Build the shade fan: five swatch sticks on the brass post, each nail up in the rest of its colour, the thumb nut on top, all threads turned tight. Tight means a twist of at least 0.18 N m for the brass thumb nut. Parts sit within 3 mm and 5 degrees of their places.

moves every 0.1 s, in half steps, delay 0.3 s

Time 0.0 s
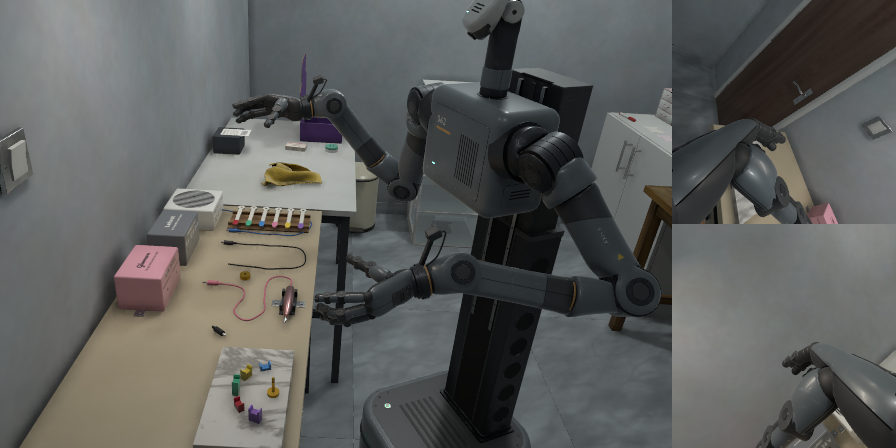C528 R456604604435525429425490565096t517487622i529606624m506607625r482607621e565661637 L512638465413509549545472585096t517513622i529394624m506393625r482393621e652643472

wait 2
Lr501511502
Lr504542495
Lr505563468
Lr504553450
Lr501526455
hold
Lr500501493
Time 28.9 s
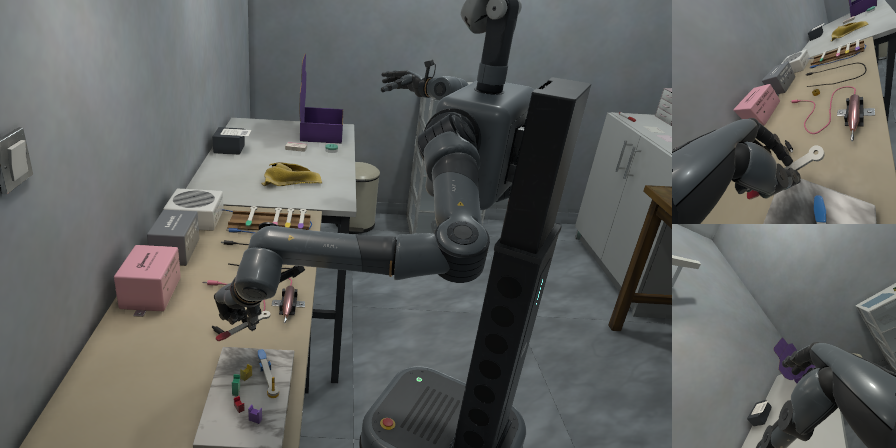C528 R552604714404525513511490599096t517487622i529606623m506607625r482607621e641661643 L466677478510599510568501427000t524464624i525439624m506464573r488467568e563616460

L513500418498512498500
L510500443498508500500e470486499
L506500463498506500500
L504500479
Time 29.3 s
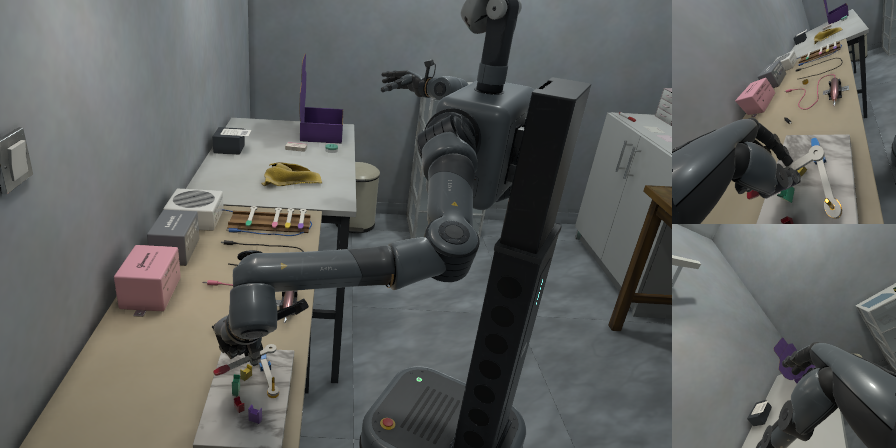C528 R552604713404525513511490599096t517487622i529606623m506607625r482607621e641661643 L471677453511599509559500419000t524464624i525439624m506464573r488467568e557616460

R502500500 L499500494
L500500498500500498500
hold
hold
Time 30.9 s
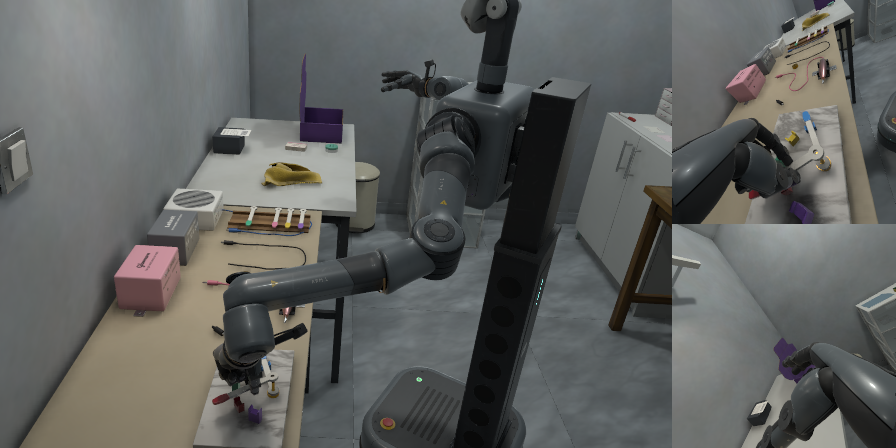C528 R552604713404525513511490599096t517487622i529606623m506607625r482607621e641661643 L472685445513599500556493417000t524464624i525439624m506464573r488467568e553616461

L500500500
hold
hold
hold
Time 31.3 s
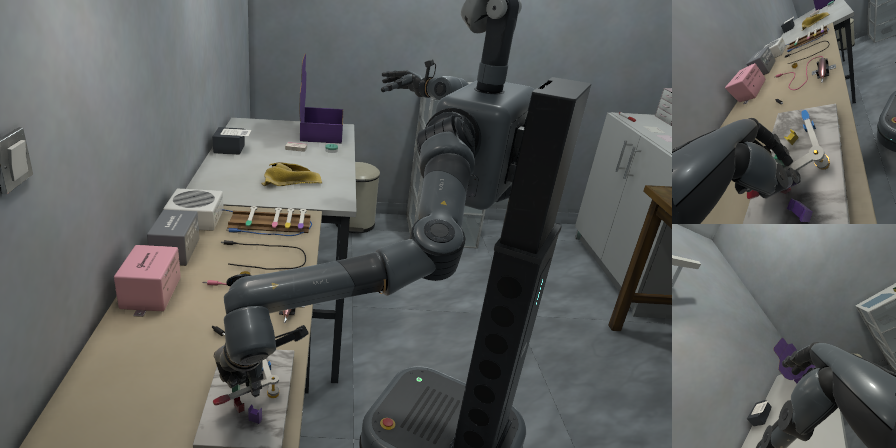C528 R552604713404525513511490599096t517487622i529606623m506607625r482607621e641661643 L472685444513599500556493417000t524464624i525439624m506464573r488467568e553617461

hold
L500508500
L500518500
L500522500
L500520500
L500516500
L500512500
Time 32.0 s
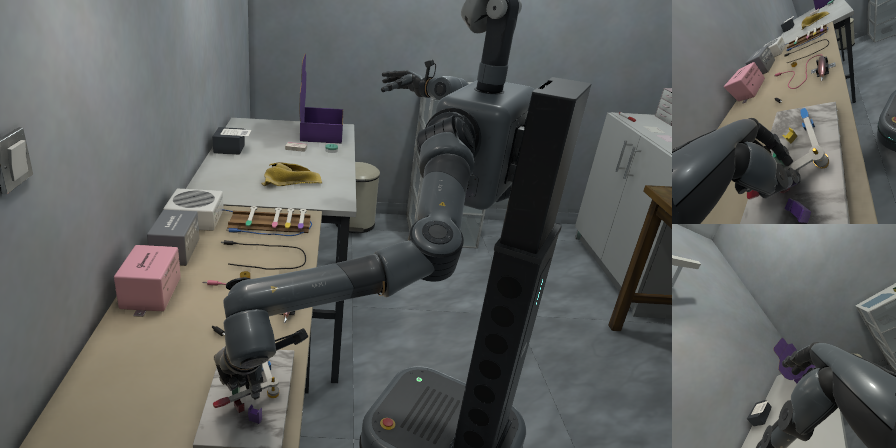C528 R552604713404525513511490599096t517487622i529606623m506607625r482607621e641661643 L472688445513599500556493417000t524464624i525439624m506464573r488467568e552617462

hold
hold
hold
Lt502503499i500498500
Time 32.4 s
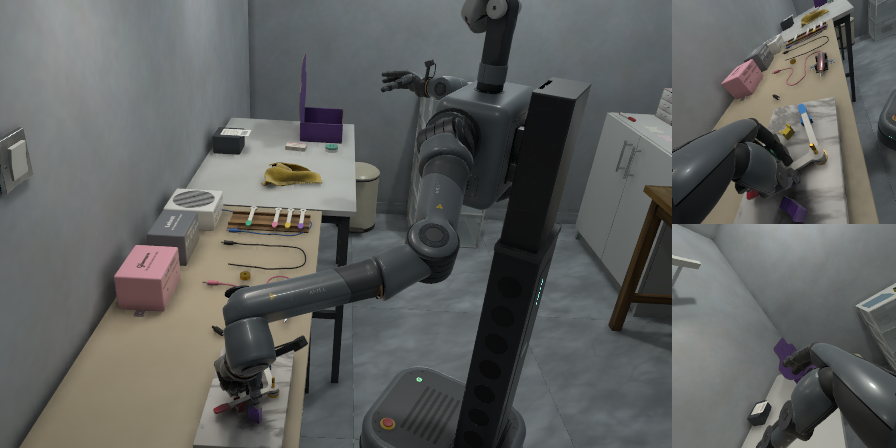C528 R552604713404525513511490599096t517487622i529606623m506607625r482607621e641661643 L472691444513599500556493417000t524464625i525439624m506464573r488467568e551619463

Lt504502499
Lt505502499i500497500
Lt503504500
Lt498506500
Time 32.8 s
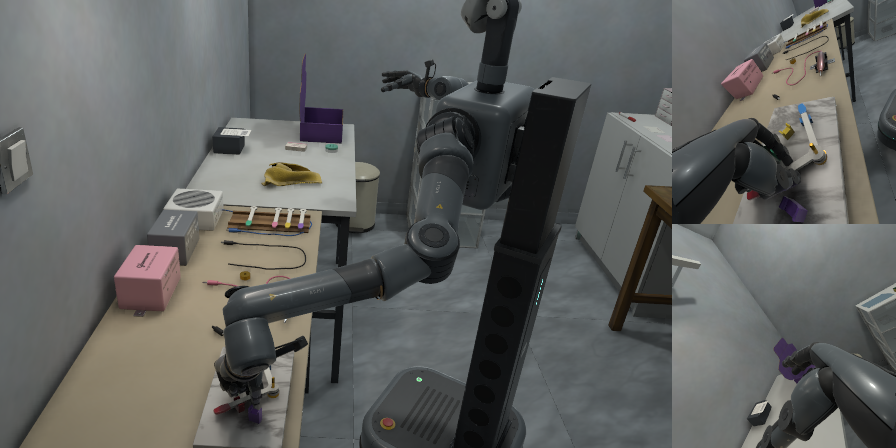C528 R552604713404525513511490599096t517487622i529606623m506607625r482607621e641661643 L472691444513599500556493417000t525465624i525438624m506464573r488467568e551619463

hold
Lt497502500i500501500
hold
hold
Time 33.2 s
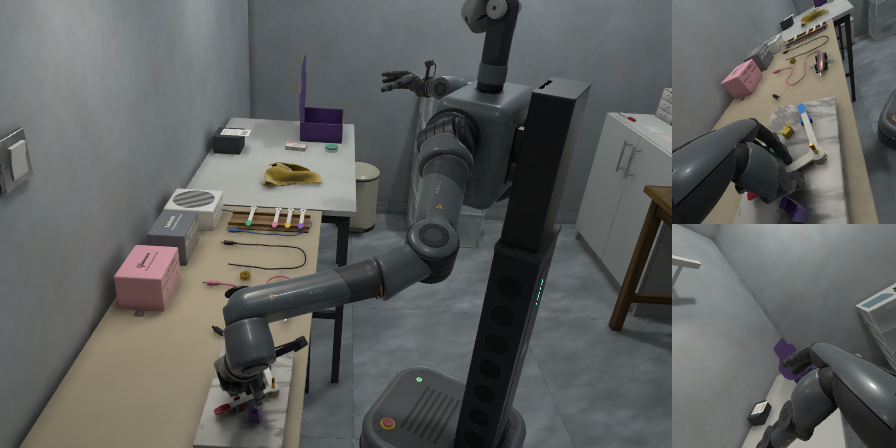C528 R552604713404525513511490599096t517487622i529606623m506607625r482607621e641661643 L472691444513599500556493417003t528470624i525436624m506464573r488467568e551619463

L500484502
L500468504
L500450518500498500500
L500444540500494500500
L498458577502490500500e547480487
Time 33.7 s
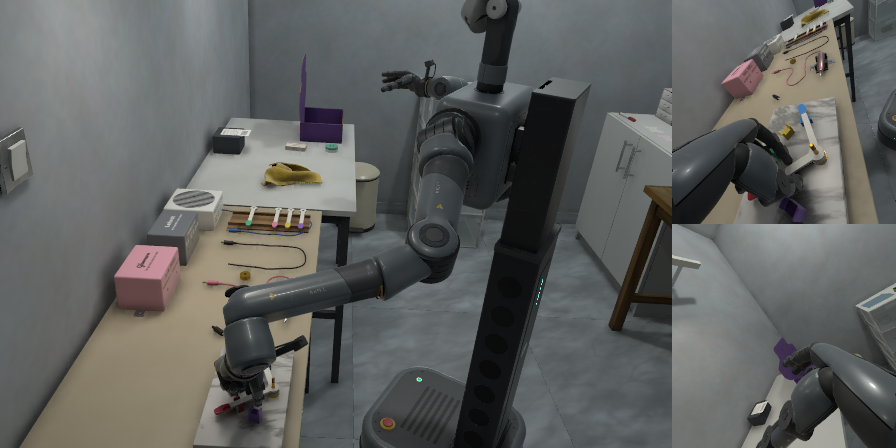C528 R552604713404525513511490599096t517487622i529606623m506607625r482607621e641661643 L472690445513599500556493417004t526471624i525437624m506464573r488467568e552619462

L497478605502488498500
L495492619502490498500
L491498624502492498500
L489500624502492496500
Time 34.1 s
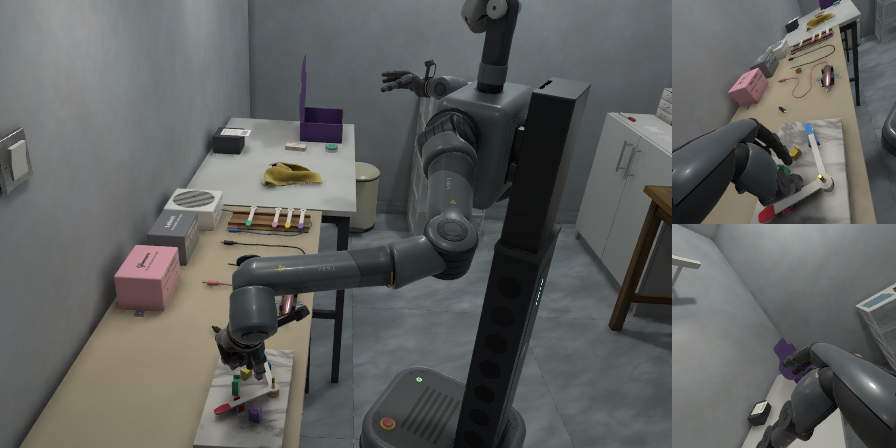C528 R552604713404525513511490599096t517487622i529606623m506607625r482607621e641661643 L472680454513599501559493420004t526471624i525437624m506464573r488467568e559615460

L487500622502494496500e486490498
L487500622502494496500
L487500620504494496500
L487500620504494496500
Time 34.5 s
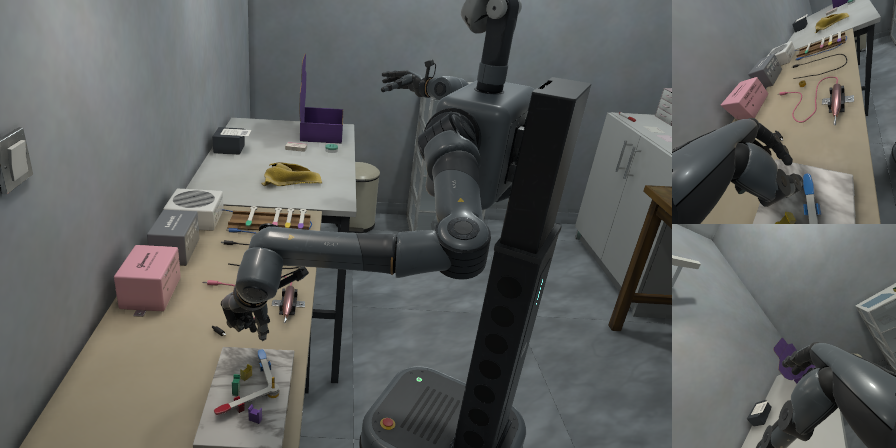C528 R552604713404525513511490599096t517487622i529606623m506607625r482607621e641661643 L470679480516599502564491424004t526471624i525437624m506464573r488467568e563614459

L487500620502494496500
L489500622502494498500
L491498622502492498500
L495498621502490498500
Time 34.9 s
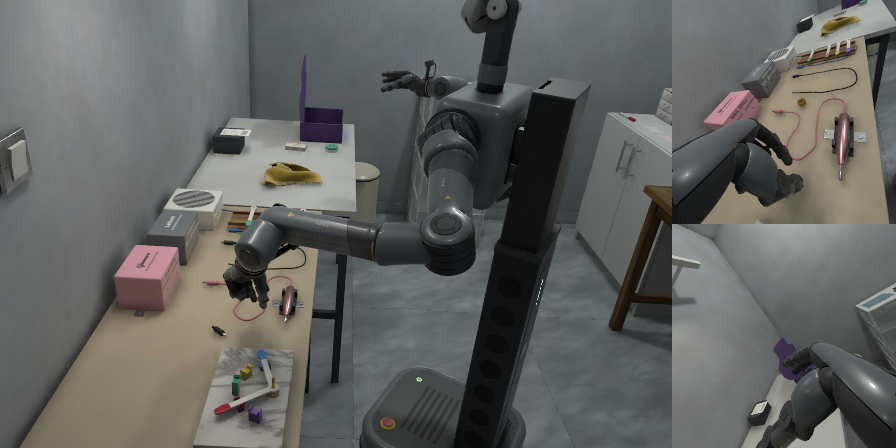C528 R552604714404525513511490599096t517487622i529606623m506607625r482607621e641661643 L468679503519598503567490426004t526471624i525437624m506464573r488467568e556613459

L497500621502488498500
L499500621502486500500
L501500621500482502500
L507498622500480502500
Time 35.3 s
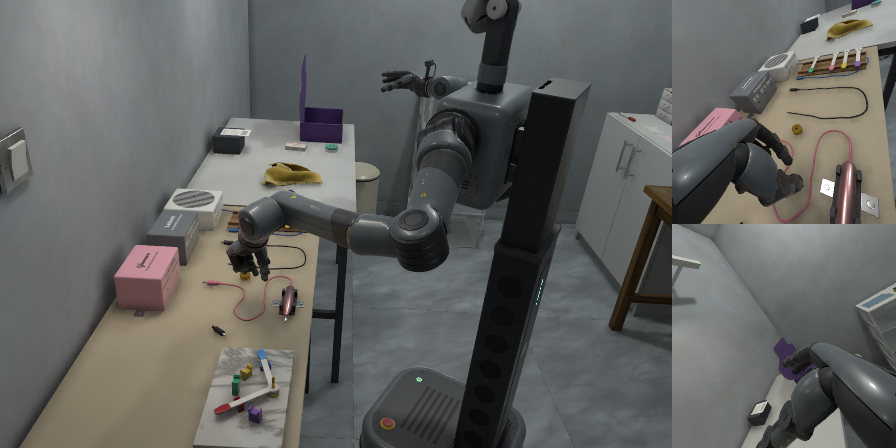C528 R552604714404525513511490599096t517487622i529606623m506607625r482607621e641661643 L466679532521598505571488430004t526471624i525437624m506464573r488467568e544613462

L511498622500478504500
L515498623500476504500
L517500623501474506500
L519500621501472508500
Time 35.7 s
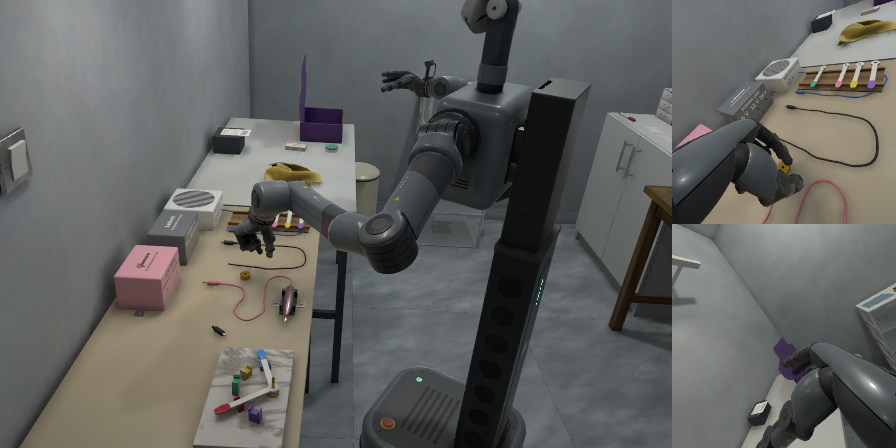C528 R552604713404525513511490599096t517487622i529606623m506607625r482607621e641661643 L466679555521598507578488438004t526471624i525437624m506464573r488467568e532621470

L521500620501470508500
L523498620501470508500
L523498620501470508500
L523500618501470506500
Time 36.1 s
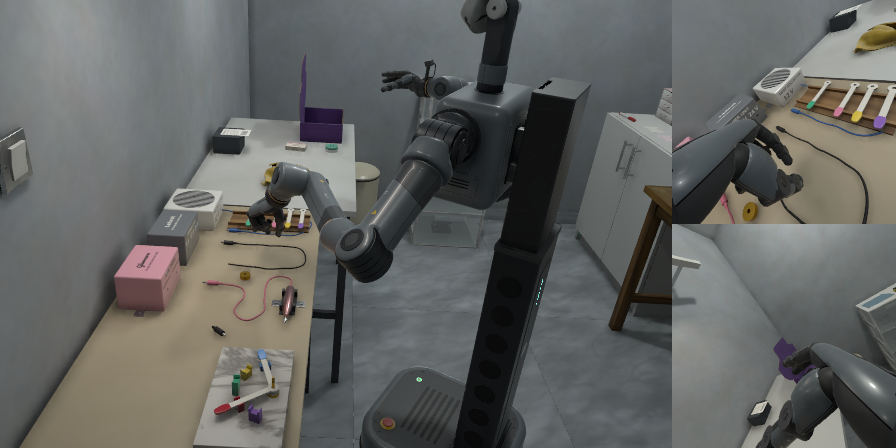C528 R552604713404525513511490599096t517487622i529606623m506607625r482607621e641661643 L469679585515598510589491456004t526471624i525437624m506464573r488467568e524637487

L521502618501472506500
L519508619501474506500
L514516613501476506500e495502619
L509534587500482504500
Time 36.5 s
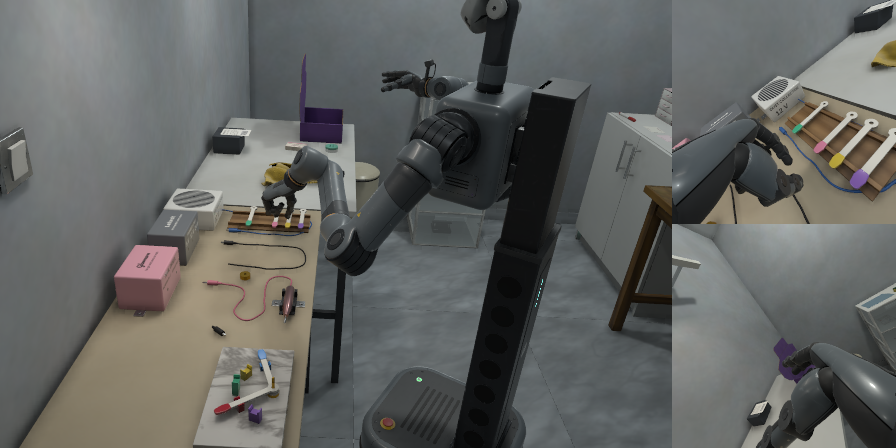C528 R552604714404525513511490599096t517487622i529606623m506607625r482607621e641661643 L474679611507599513597496477004t526471624i525437624m506464573r488467568e519649513

L506550556500488502500
L503550528502494500500
L501536510502496500500
L500520500
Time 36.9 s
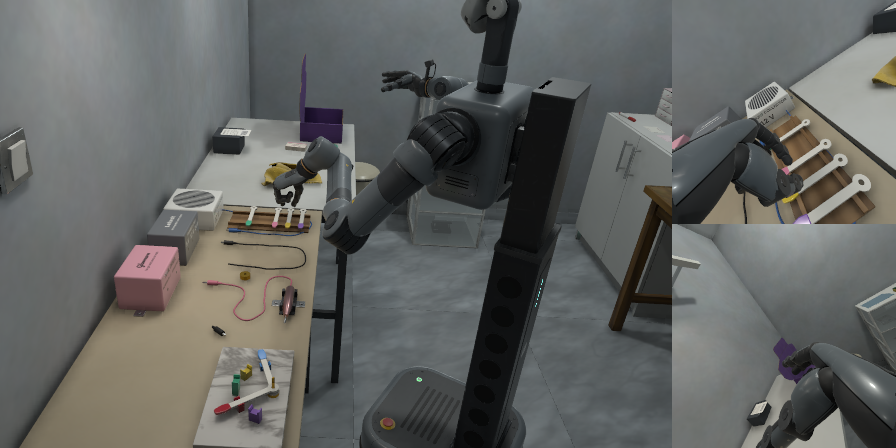C528 R552604714404525513511490599096t517487622i529606623m506607625r482607621e641661643 L477683635501599513600500494004t526471624i525437624m506464573r488467568e518650539

L500510500
hold
hold
hold
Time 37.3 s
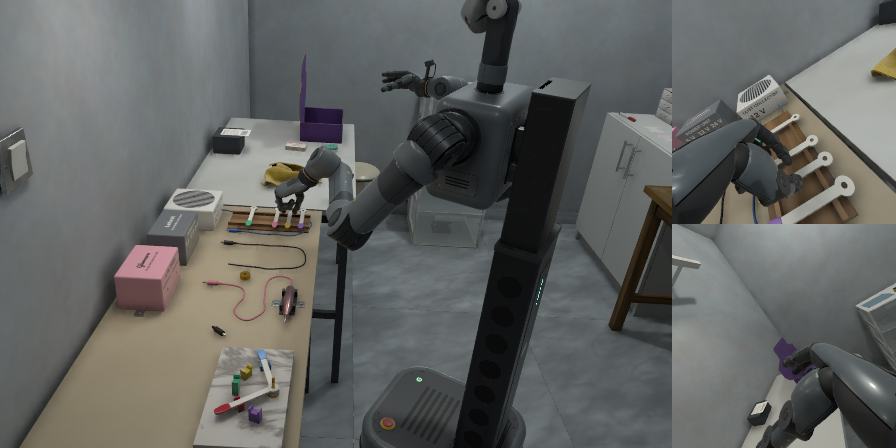C528 R552604713404525513511490599096t517487622i529606623m506607625r482607621e641661643 L477691639501599514600500498004t526471624i525437624m506464573r488467568e520651543

L500506498500500502500
L502514500498502504500
L502518500
L500518500500500500500
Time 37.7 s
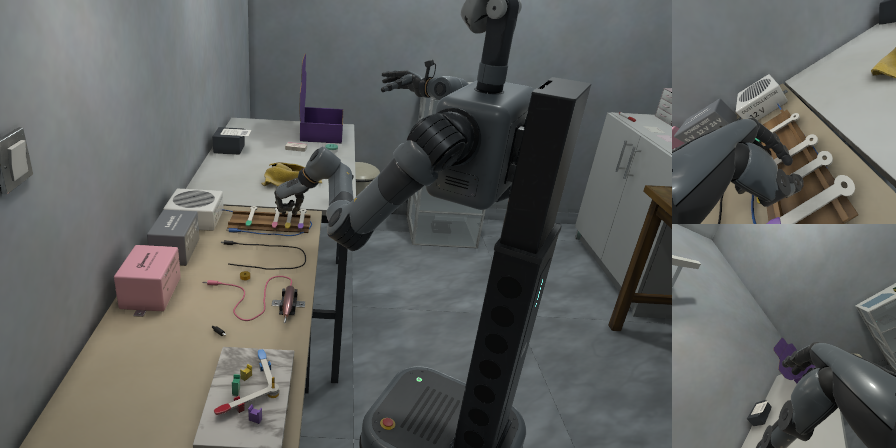C528 R552604714404525513511490599096t517487622i529606623m506607625r482607621e641661643 L477691639501599514600500498004t526471624i525437624m506464573r488467568e520651543

L500514500
L500508500
hold
hold
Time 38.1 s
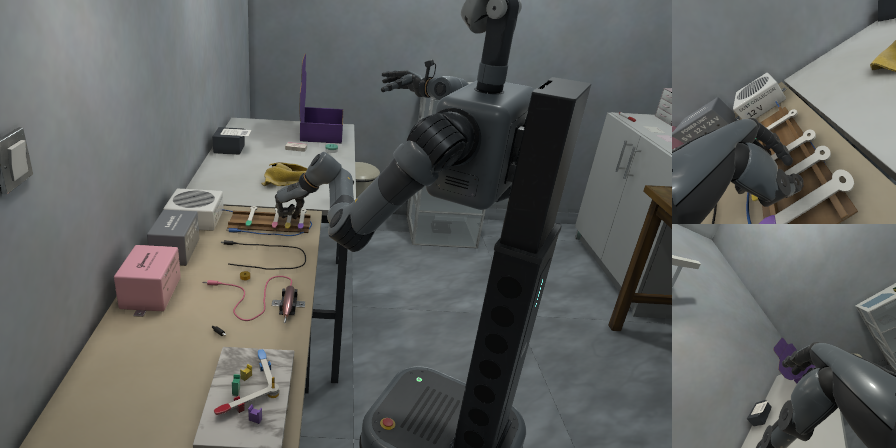C528 R552604714404525513511490599096t517487622i529606623m506607625r482607621e641661643 L477695639499599513600501498004t526471624i525437624m506464573r488467568e521652543

hold
Lt499497501i500504499
hold
Lt499496500i500504499
Lt500494499i500504499
Lt500494499
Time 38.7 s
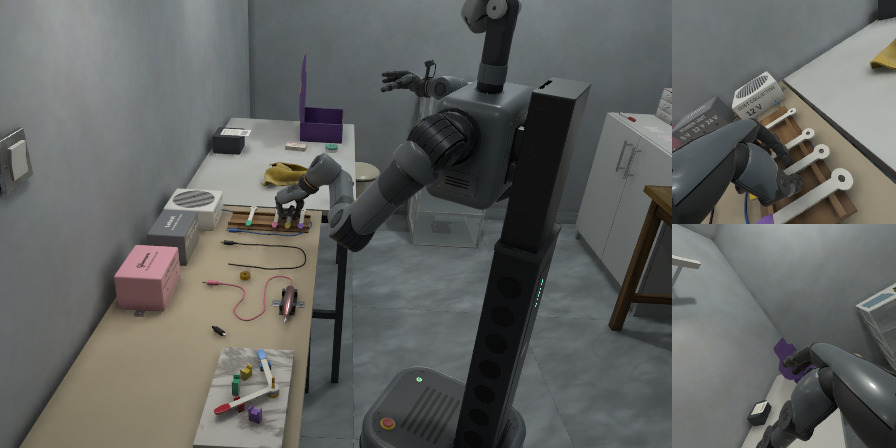C528 R552604714404525513511490599096t517487622i529606623m506607625r482607621e641661643 L477696639499599513600501498004t526471624i525437624m506464573r488467568e521652543

Lt500494499
Lt500494499
Lt500493499
Li500504499
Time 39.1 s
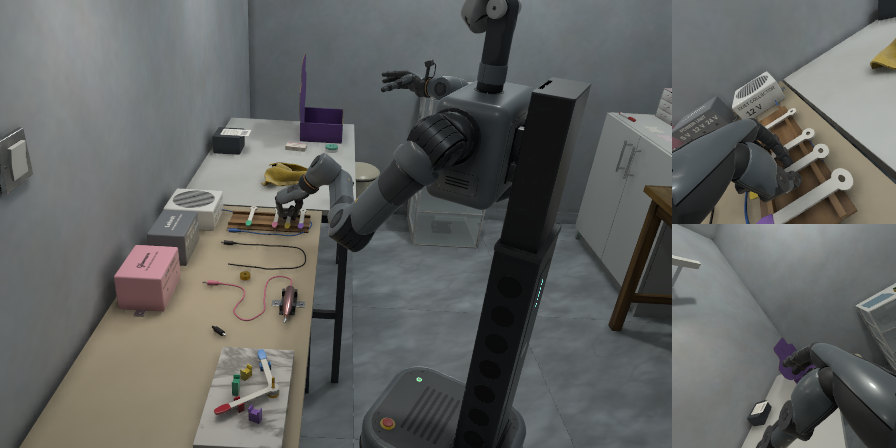C528 R552604714404525513511490599096t517487622i529606623m506607625r482607621e641661643 L477696639499599513600501498000t525467624i525441623m506464573r488467568e521652543

Lt500492498
Lt501490498
hold
hold
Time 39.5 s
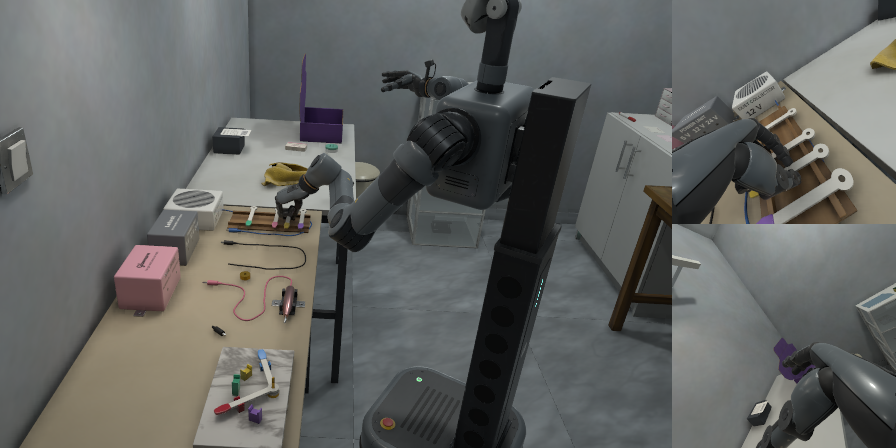C528 R552604714404525513511490599096t517487622i529606623m506607625r482607621e641661643 L477696639499599513600501498000t524465625i525440624m506464573r488467568e521652543

L500494498
L500488498
L500478500
L500472500
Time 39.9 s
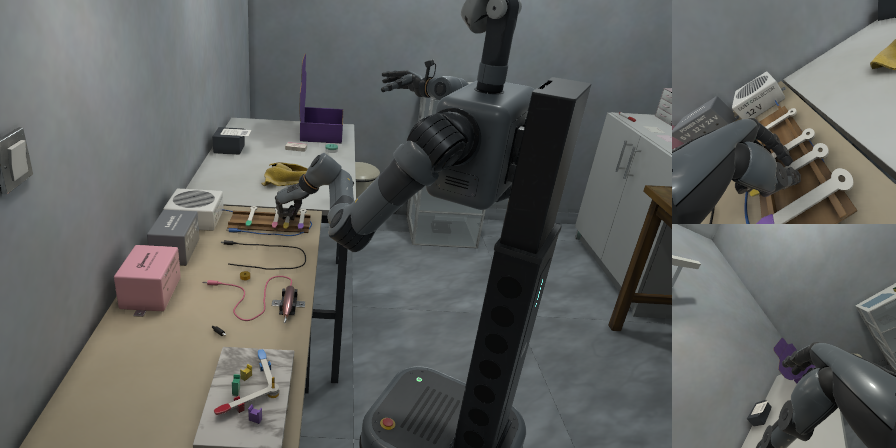C528 R552604714404525513511490599096t517487622i529606623m506607625r482607621e641661643 L477696639499599513600501498000t525463625i525439624m506464573r488467568e521652543

L500480500
hold
hold
hold
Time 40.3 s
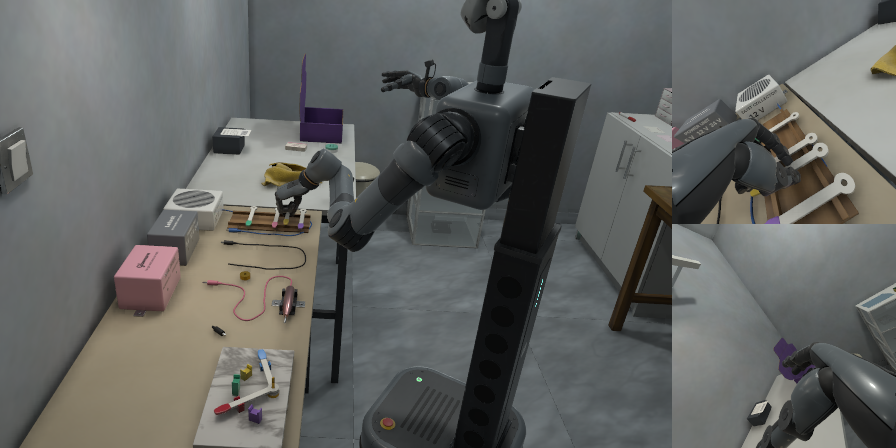C528 R552604714404525513511490599096t517487622i529606623m506607625r482607621e641661643 L477691638499599513600501498000t525463625i525439624m506464573r488467568e521652542

L500486498500502500500
L499468492500506500500e487492487
L495450476500514500500e478490466
L491442457500524500500
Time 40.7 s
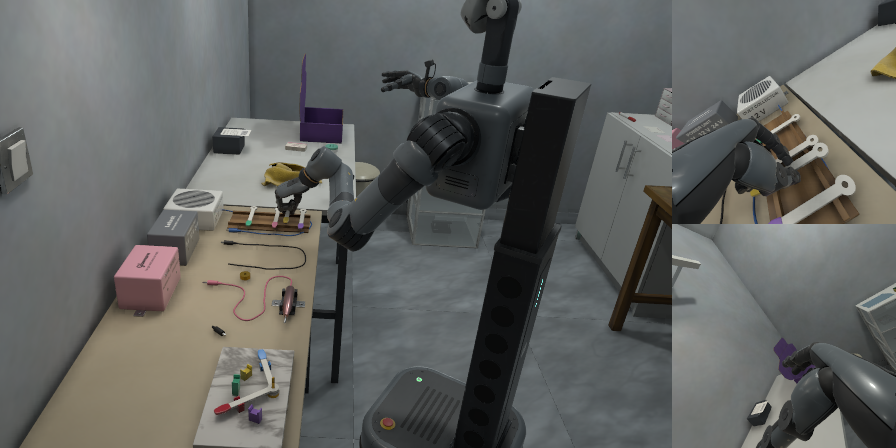C528 R552604714404525513511490599096t517487622i529606623m506607625r482607621e641661643 L477691639499599513600501498000t525463625i525439624m506464573r488467568e521651543

L484454425500536500500
L475472400500546500500
L468488389502552500500e493464356
L462496385502554500500e495446358
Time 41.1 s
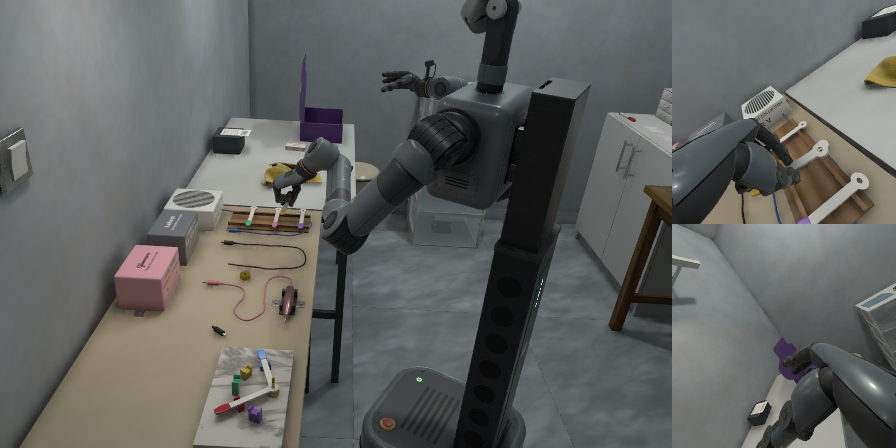C528 R552604714404525513511490599096t517487622i529606623m506607625r482607621e641661643 L476680632501599514599501484000t525463625i525439624m506464573r488467568e517650536

L456500388500554500500e498432369
L454502390500554500500e498418386
L454500392500556502500e497404402
L456500392500556502500
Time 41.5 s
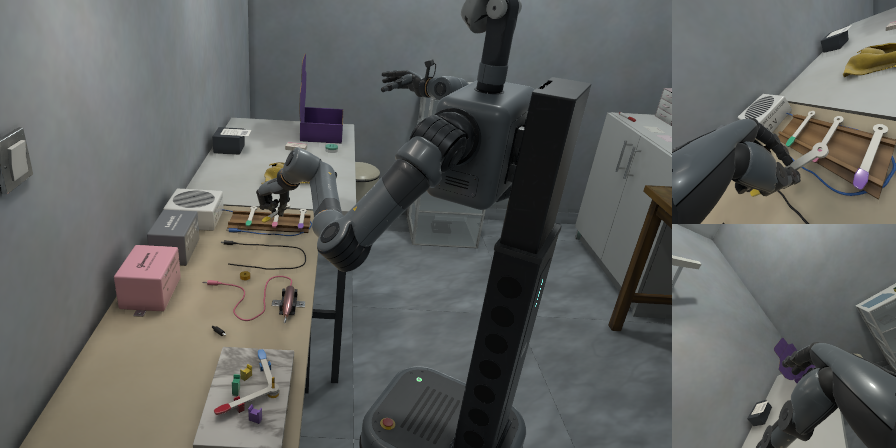C528 R552604713404525513511490599096t517487622i529606623m506607625r482607621e641661643 L470677611505599513588502452000t525463625i525439624m506464573r488467568e515643506

L456502388500554500500
L458502386500550500500
L463500383500548500500e507442469
L473500384500548500500
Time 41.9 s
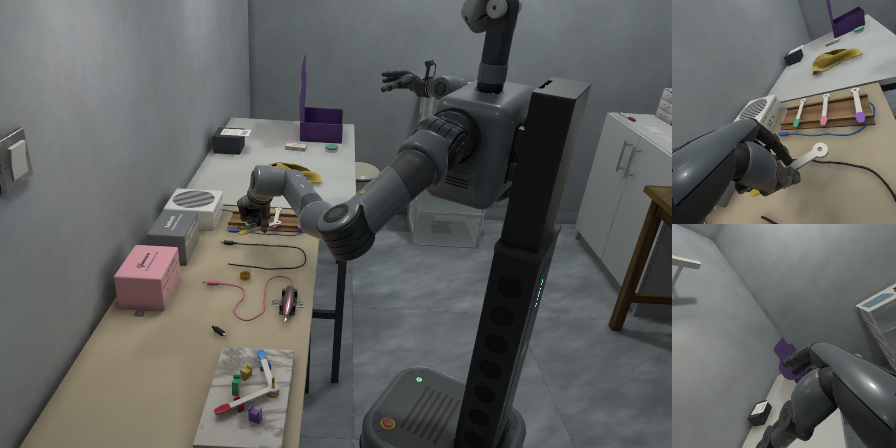C528 R552604713404525513511490599096t517487622i529606623m506607625r482607621e641661642 L459678584509599509557503418000t525463625i525439625m506464573r488467568e515623485

L485500383500546500500
L495500380498544500500
L505502379498540498500
L513504380498534496500
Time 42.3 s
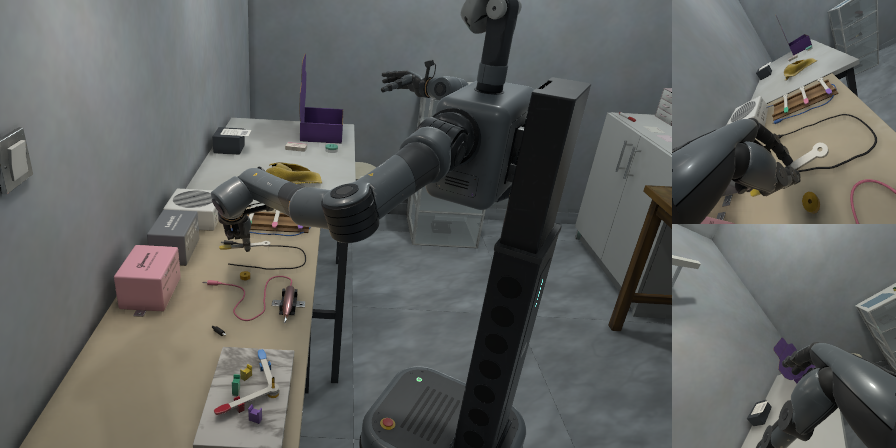C528 R552604714404525513511490599096t517487622i529606623m506607625r482607621e641661643 L453677560511599506524504403000t525463625i525439625m506464573r488467568e516609477

L519504381496530496500
L528504382496528498500
R500500500 L534504382496526496500
L538504383498524496500e522474482
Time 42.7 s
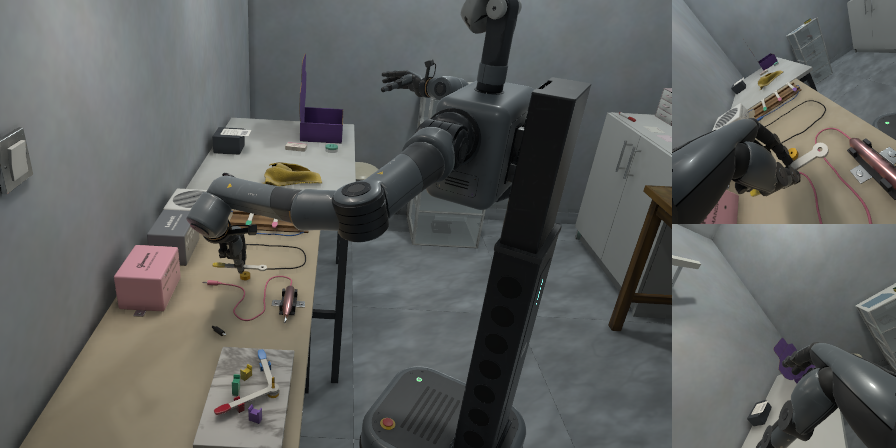C528 R552604713404525513511490599096t517487622i529606623m506607625r482607621e641661643 L454677534511599503497503400000t525463625i525439625m506464573r488467568e520606473

L538504383498524496500e522472484
L538502383496524496500e521478486
L537502381496524496500e519488488
L536504382498524496500e511494493
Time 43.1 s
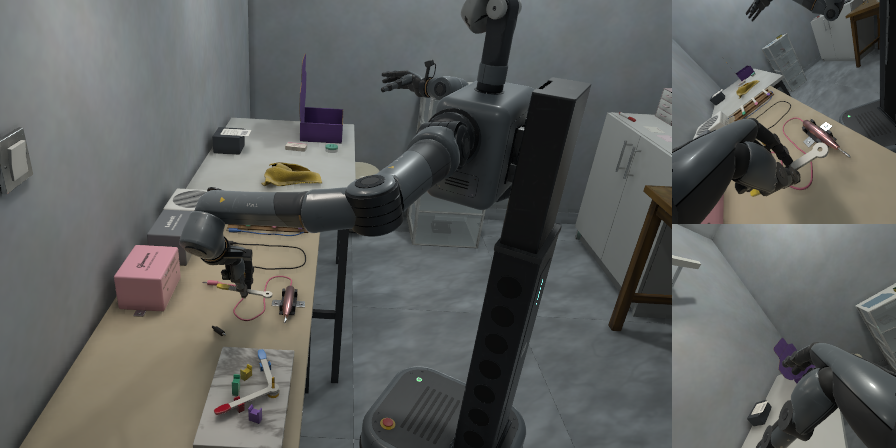C528 R552604713404525513511490599096t517487622i529606623m506607625r482607621e641661643 L460677509511599499478502402000t525463625i525439625m506464573r488467568e525601469

L531504380498526496500e506496497
L526504383496528496500
L519504397496528496500
L513502416498524496500
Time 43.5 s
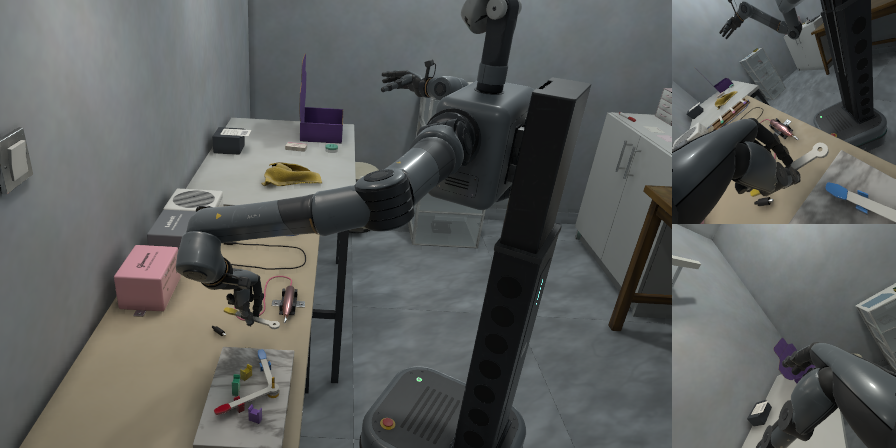C528 R552604714404525513511490599096t517487622i529606623m506607625r482607621e641661643 L467677485511599496461501408000t525463625i525439625m506464573r488467568e529597466

L507502439498518496500
L504504459498512498500
L504504477498508498500
L503502490
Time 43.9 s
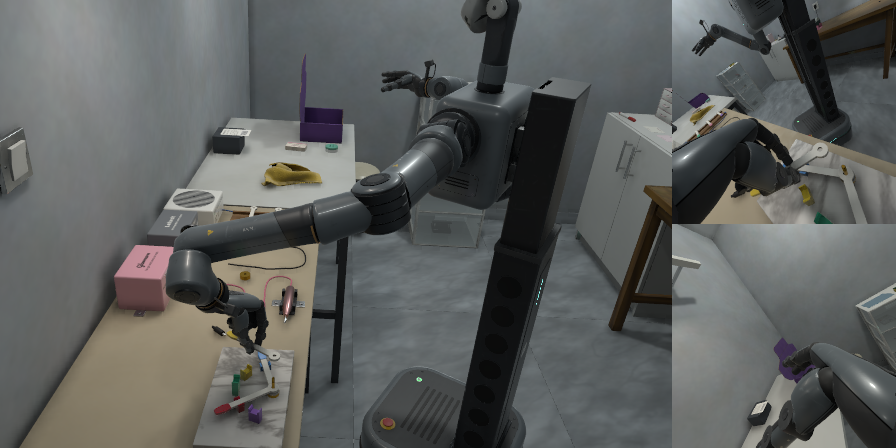C528 R552604713404525513511490599096t517487622i529606623m506607625r482607621e641661643 L470677465511599493444500417000t525463625i525439625m506464573r488467568e528599467

hold
hold
hold
L502516500494500505500
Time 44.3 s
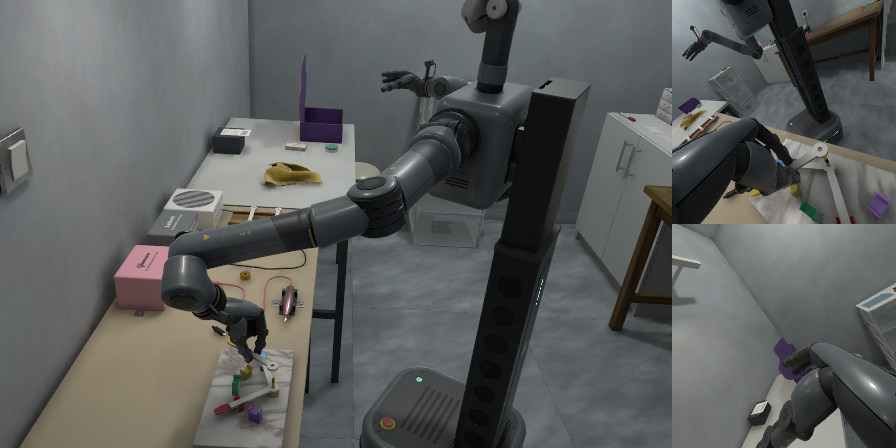C528 R552604713404525513511490599096t517487622i529606623m506607625r482607621e641661643 L471677460511599492440500420000t525463625i525439625m506464573r488467568e527601468

L502532500489500511500
L502530502
L502520504
L504516504
L504512504
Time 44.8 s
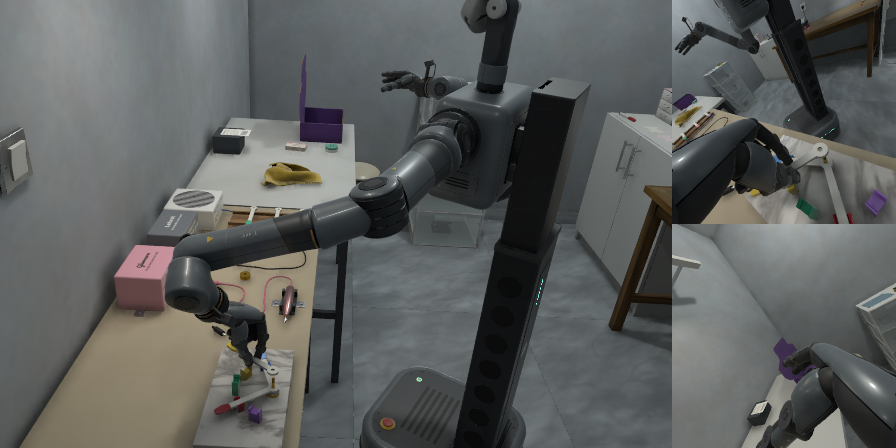C528 R552604713404525513511490599096t517487622i529606623m506607625r482607621e641661643 L471681460507599488440495420000t525463625i525439625m506464573r488467568e528601467

L502510502
L500508500
hold
L498502498
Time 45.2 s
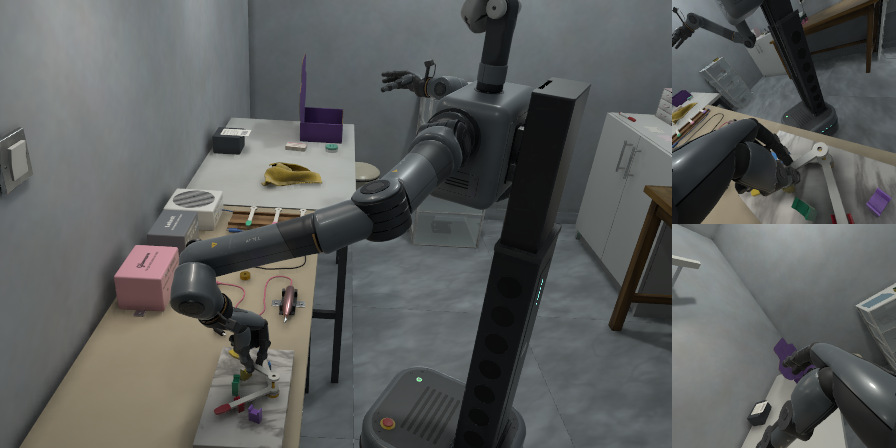C528 R552604713404525513511490599096t517487622i529606623m506607625r482607621e641661643 L471685461506599487441493420000t525463625i525439625m506464573r488467568e529602467

hold
hold
hold
L500510500
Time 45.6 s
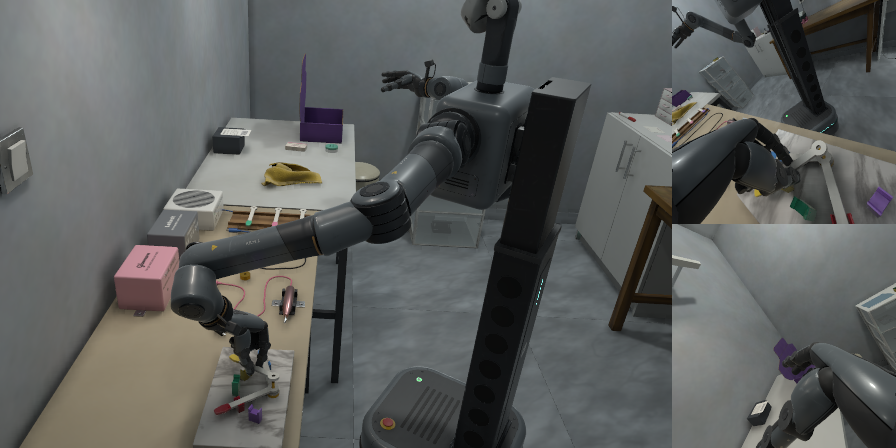C528 R552604713404525513511490599096t517487622i529606623m506607625r482607621e641661643 L471686461506599487441493420000t525463625i525439625m506464573r488467568e528603467

L500520498
L500522498
L498514500
L500506500
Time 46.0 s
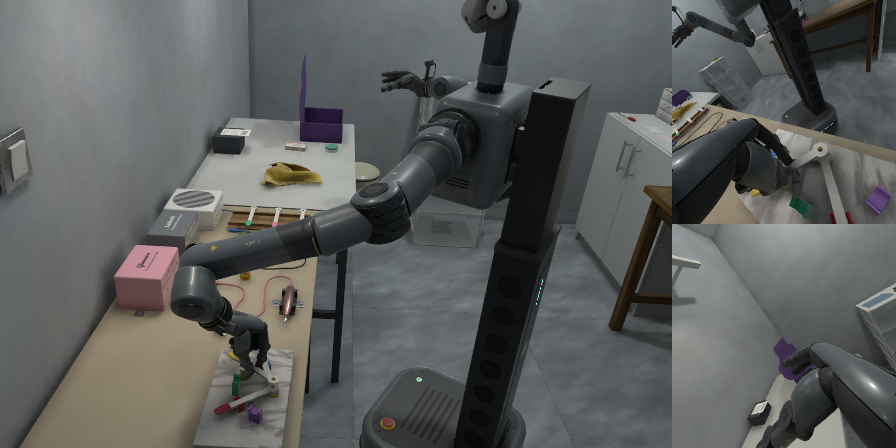C528 R552604713404525513511490599096t517487622i529606623m506607625r482607621e641661643 L471686460506599487441493420000t525463625i525439625m506464573r488467568e528604467

hold
hold
L500502500
Lt501504500i500498500
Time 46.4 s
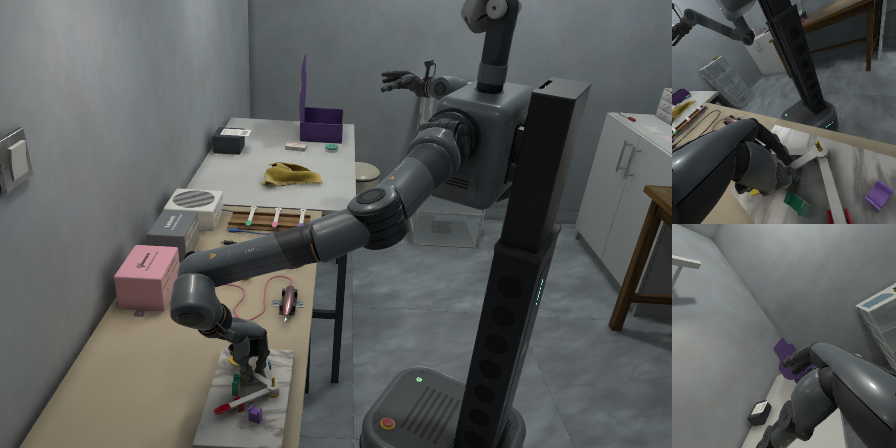C528 R552604713404525513511490599096t517487622i529606623m506607625r482607621e641661643 L471690460506599487441493420000t525463625i525439624m506464573r488467568e528607468

Lt503502499i500497500
Lt504502499
Lt503503499
Lt499506501i500501500
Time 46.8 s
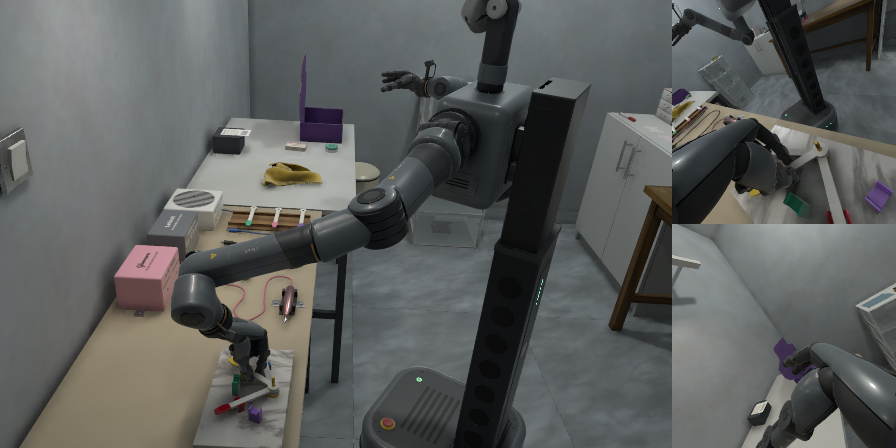C528 R552604713404525513511490599096t517487622i529606623m506607625r482607621e641661643 L471690460506599487441493420000t525463625i525438624m506464573r488467568e528607468

Lt497505501
Lt497503500
hold
hold
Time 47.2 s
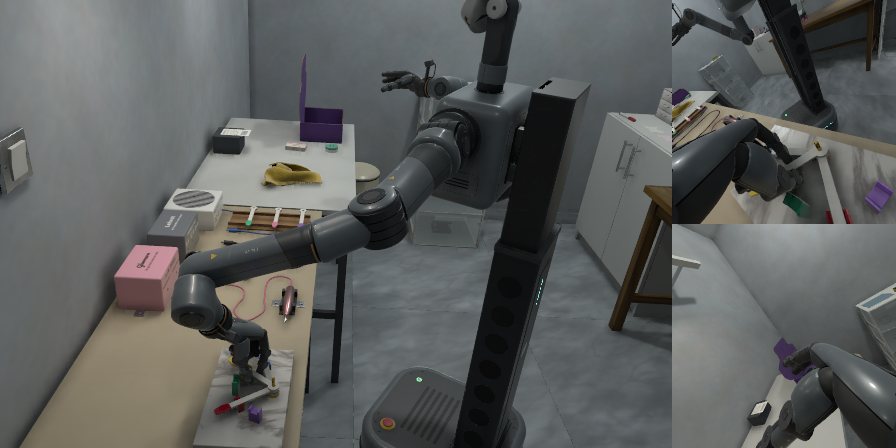C528 R552604713404525513511490599096t517487622i529606623m506607625r482607621e641661643 L471690460506599487441493420000t528466624i525436624m506464573r488467568e528607468

Lt499502499
hold
Lt498503500
Lt498503501
L498500502t499502501
R500500500 Lt499499501
Lt500498501
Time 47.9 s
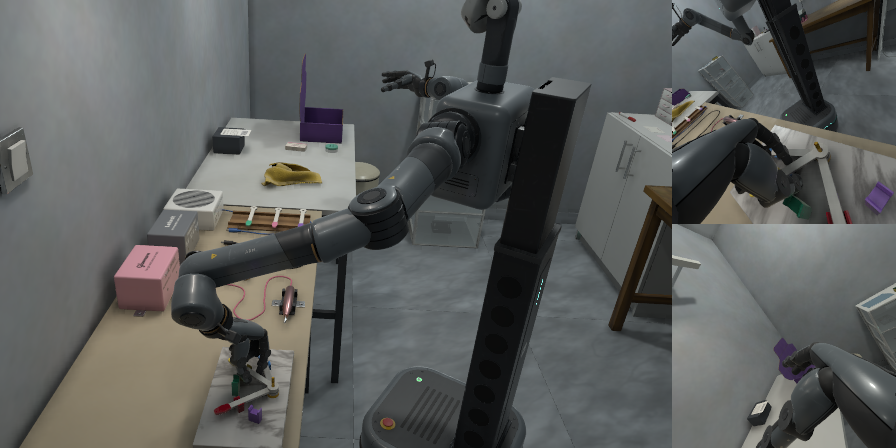C528 R552604713404525513511490599096t517487622i529606623m506607625r482607621e641661643 L471690460506599487441493420003t525470623i525437624m506464573r488467568e528607468

hold
L500498500t500498500
L500484500t500498500
L500468504500498500500t500500499
L500452522500490500500e511454487
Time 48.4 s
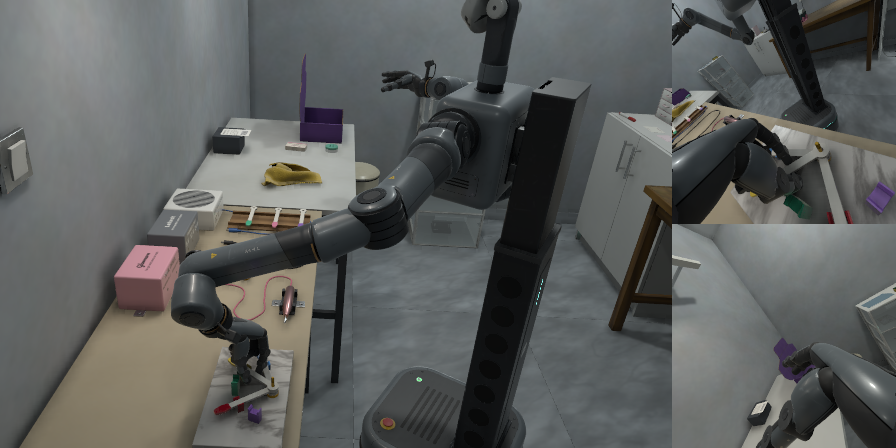C528 R552604713404525513511490599096t517487622i529606623m506607625r482607621e641661643 L471690460506599487441493420003t525470625i525437624m506464573r488467568e528607468

L503450548500482500500e516442484
L501464582500474500500t500501500e513446489
L496484609502472500500
L489494620502474500500
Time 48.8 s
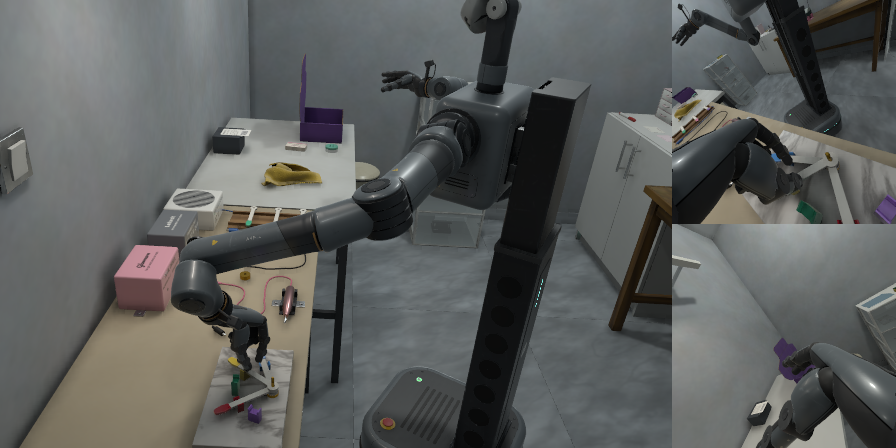C528 R552604713404525513511490599096t517487622i529606623m506607625r482607621e641661643 L471682464507599487445493417003t525469624i525437624m506464573r488467568e529601466

L483500623504476502500
L477500621504478502500e487506507
L475500619502482502500e479508510
L475498621502482504500e477514515
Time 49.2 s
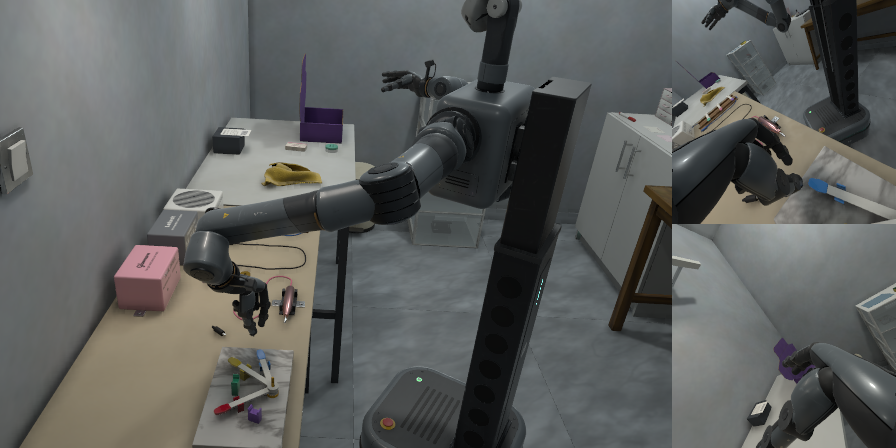C528 R552604714404525513511490599096t517487622i529606623m506607625r482607621e641661642 L470679483509599488459493409003t525470624i525437624m506464573r488467568e531593465

L475498621504480504500e477520515
L481500621504478504500
L485500620504474504500
L493500621506468503500
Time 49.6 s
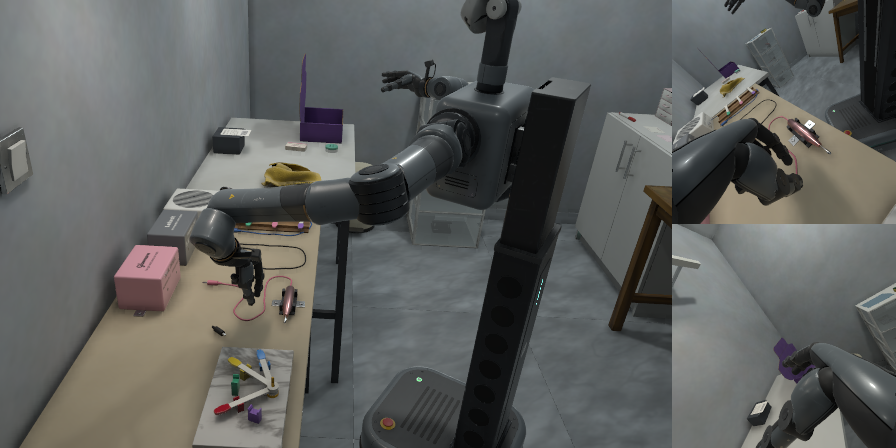C528 R552604714404525513511490599096t517487622i529606623m506607625r482607621e641661643 L464679513509599491475494403003t525470624i525437624m506464573r488467568e527595467

L499500623506464501500
L507500624506460499500
L513500621504456502500
L521500618504452502500
